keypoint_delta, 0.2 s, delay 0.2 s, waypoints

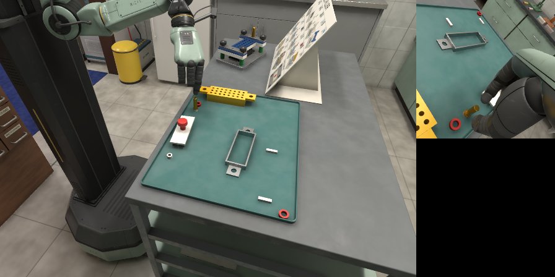R -37 402 675, -1 100 0, 18 0 -98, 11, tips 20 35 149, 21 78 150, 8 53 89, -13 48 80. Camera 1370, 1 68 74, 100 -1 0

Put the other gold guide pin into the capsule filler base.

R502538487500499495499499504t500500500i500501500m500499500r500501499
